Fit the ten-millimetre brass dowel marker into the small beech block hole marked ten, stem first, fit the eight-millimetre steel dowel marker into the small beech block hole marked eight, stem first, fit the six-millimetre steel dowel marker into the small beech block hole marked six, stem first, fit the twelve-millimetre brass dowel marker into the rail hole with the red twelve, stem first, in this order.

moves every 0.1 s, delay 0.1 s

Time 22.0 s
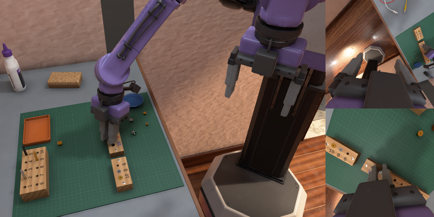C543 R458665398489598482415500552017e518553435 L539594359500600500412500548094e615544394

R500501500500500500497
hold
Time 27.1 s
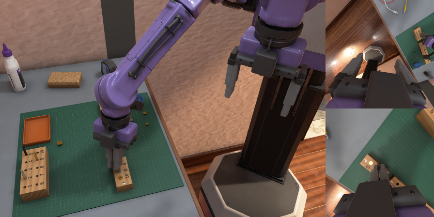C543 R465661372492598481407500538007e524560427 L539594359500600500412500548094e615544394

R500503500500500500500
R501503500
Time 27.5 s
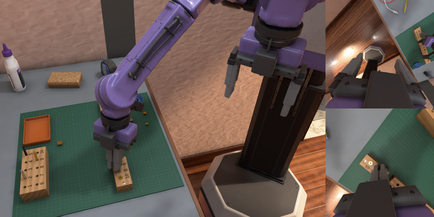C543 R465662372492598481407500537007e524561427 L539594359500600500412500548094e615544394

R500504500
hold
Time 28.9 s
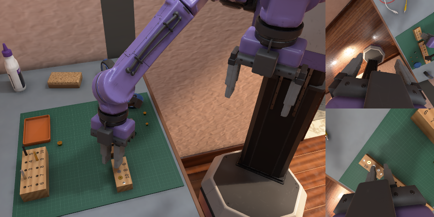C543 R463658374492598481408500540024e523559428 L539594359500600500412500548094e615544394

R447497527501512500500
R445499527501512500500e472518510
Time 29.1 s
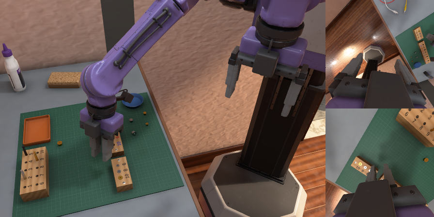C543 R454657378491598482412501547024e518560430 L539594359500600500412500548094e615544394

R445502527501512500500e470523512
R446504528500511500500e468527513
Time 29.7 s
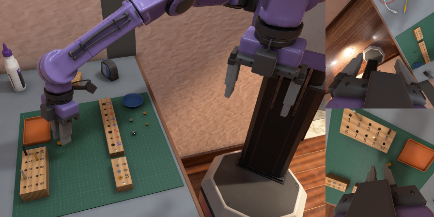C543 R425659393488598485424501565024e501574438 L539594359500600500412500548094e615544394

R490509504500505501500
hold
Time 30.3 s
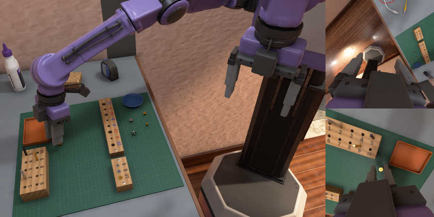C543 R420663396487598486429500571024e498580440 L539594359500600500412500548094e615544394

R500507500
R500514500
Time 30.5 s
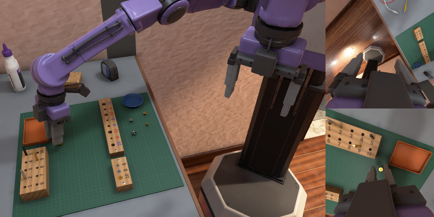C543 R420663396486598486429500571024e498580440 L539594359500600500412500548094e615544394

R500517501
R499512500
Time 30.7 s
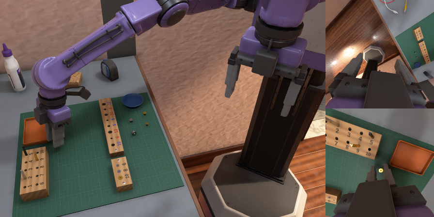C543 R420666396486598486429500571024e497582440 L539594359500600500412500548094e615544394

hold
R500501500
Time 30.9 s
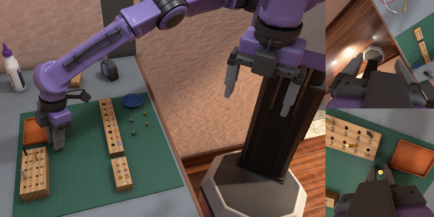C543 R420668396487598487429500571024e497584440 L539594359500600500412500548094e615544394

hold
hold
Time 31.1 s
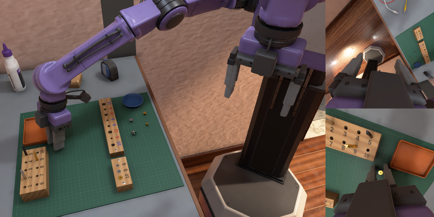C543 R420668396487598486429500571024e497585440 L539594359500600500412500548094e615544394

hold
R500500500500500500493
hold
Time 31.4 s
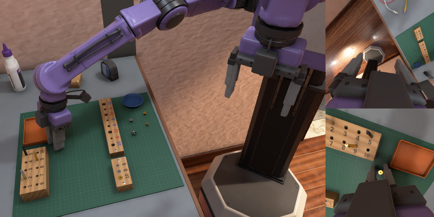C543 R420668396486598486429500571024e497584440 L539594359500600500412500548094e615544394

hold
R500500500500501500493
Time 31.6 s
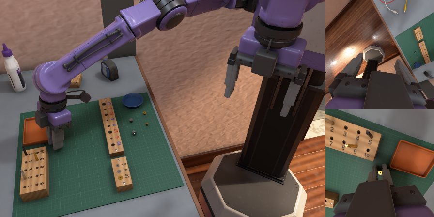C543 R420668396486598486429500571017e497584440 L539594359500600500412500548094e615544394

hold
R500500500500500500495
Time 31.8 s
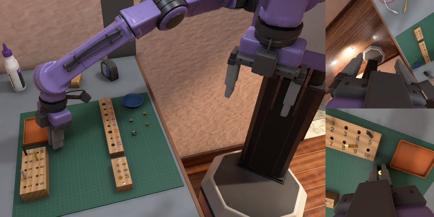C543 R420668396486598486430500571013e497585440 L539594359500600500412500548094e615544394

hold
hold
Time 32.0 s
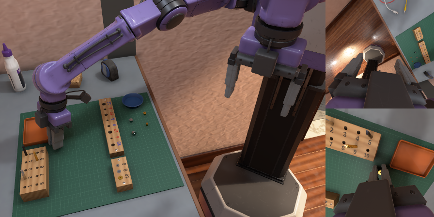C543 R420668396486598486430500571013e497585440 L539594359500600500412500548094e615544394

R501499500500500500504
R501494500
R500488500
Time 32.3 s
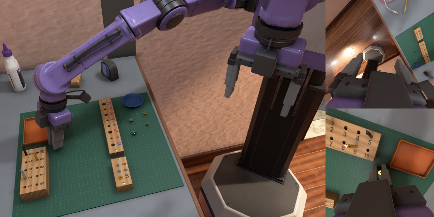C543 R420668396486598486430500571013e497584440 L539594359500600500412500548094e615544394

R500483500
R500483501
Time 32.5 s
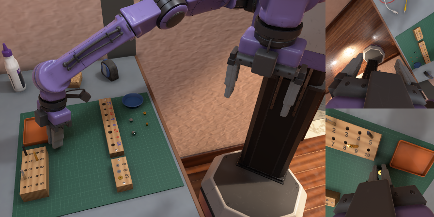C543 R420666396486598486430500571013e497583440 L539594359500600500412500548094e615544394

R500487500
R500494500
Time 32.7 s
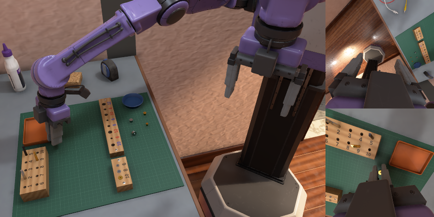C543 R420663396486598486430500571013e497581440 L539594359500600500412500548094e615544394

hold
hold
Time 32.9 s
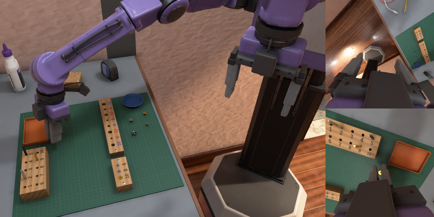C543 R420662396486598486430500571013e497580440 L539594359500600500412500548094e615544394

R500496500
R503491501
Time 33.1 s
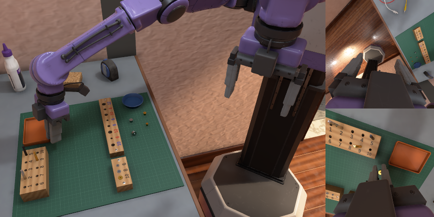C543 R420662396487598486430500571013e497580440 L539594359500600500412500548094e615544394

R513487503500501500500
R527486506500502500500
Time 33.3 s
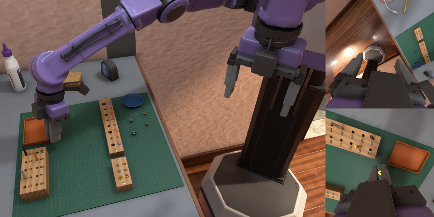C543 R420661396486598486430500571013e498578440 L539594359500600500412500548094e615544394

R544488510500502500500e534451486
R555492513500503499500
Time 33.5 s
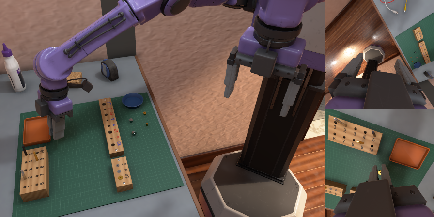C543 R424658397486598486430500572013e501571438 L539594359500600500412500548094e615544394

R560498516501503499500
R558504516501503499500
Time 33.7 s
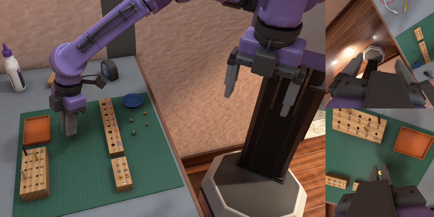C543 R433657399486598486432501573013e509562436 L539594359500600500412500548094e615544394

R548510513
R537514510501502499500
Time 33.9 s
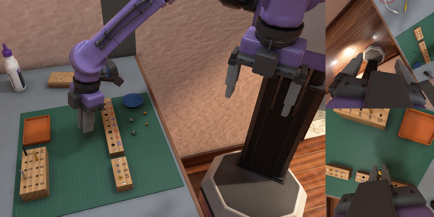C543 R444657402485598486433500574013e516554435 L539594359500600500412500548094e615544394

R523514506
R513512503
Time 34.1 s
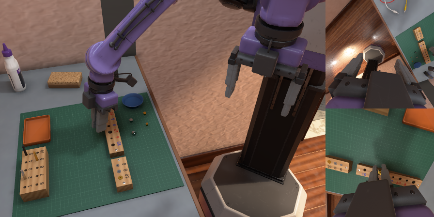C543 R452659404486598487434500575013e520551434 L539594359500600500412500548094e615544394

R505507501500501500500
R502503500
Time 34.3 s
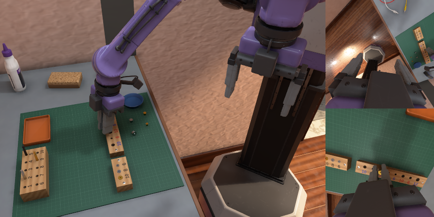C543 R455662405486598488435500576013e521551434 L539594359500600500412500548094e615544394

R501500500
hold
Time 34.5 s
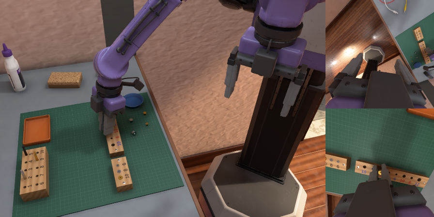C543 R455662405486598488435500576013e521551434 L539594359500600500412500548094e615544394

hold
R500501500
R500502500
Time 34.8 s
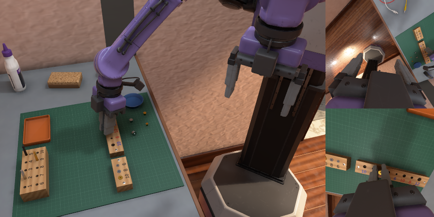C543 R455662405486598488435500576013e521551434 L539594359500600500412500548094e615544394

R500504500
R500504500
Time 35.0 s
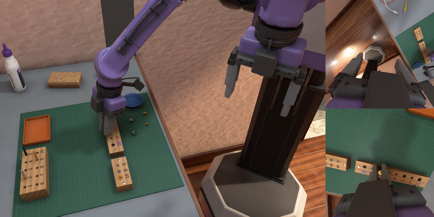C543 R455663405486598488435500576013e521552434 L539594359500600500412500548094e615544394

R500505500
R500505500
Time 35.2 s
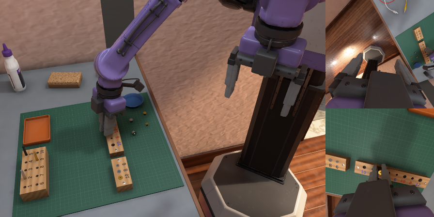C543 R455663405486598488435500576013e520552434 L539594359500600500412500548094e615544394

hold
hold
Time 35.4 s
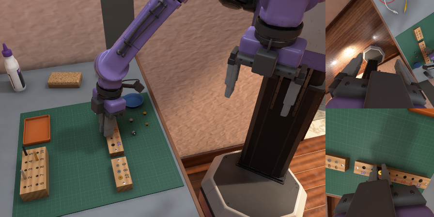C543 R455664405485598488435500576013e520553434 L539594359500600500412500548094e615544394

hold
R500500500500500500511
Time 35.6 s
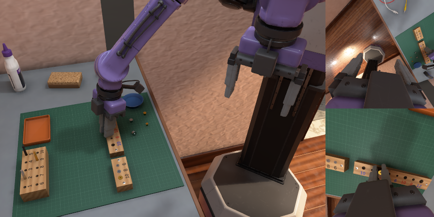C543 R455665405486598488435500576013e520553433 L539594359500600500412500548094e615544394

hold
hold
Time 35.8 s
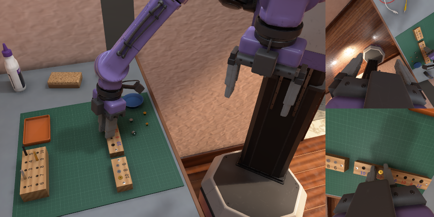C543 R455665405486598488435500576024e520553433 L539594359500600500412500548094e615544394

hold
R500499500
R500492500
R500483500500500500520
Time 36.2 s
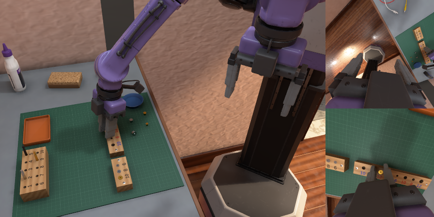C543 R455665405486598488435500576024e520553433 L539594359500600500412500548094e615544394

R501475501e511487503
R503470502e514484504
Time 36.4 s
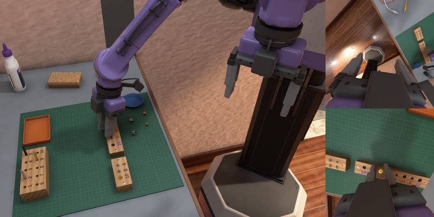C543 R455662405486598488435500576039e521551434 L539594359500600500412500548094e615544394

R506465505e517480507
R510463508e520476511
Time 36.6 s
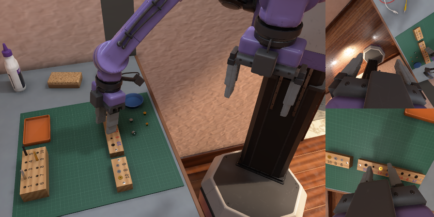C543 R455657405486598488435500576044e523548435 L539594359500600500412500548094e615544394

R513466511e520477512
R513473512e519481511
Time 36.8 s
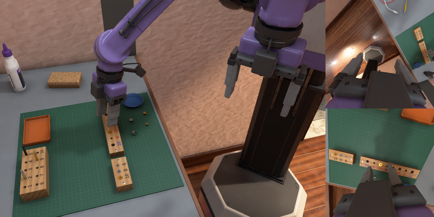C543 R457650406485598487435500576044e527544437 L539594359500600500412500548094e615544394

R511481510e514486508
R508488508e510491506
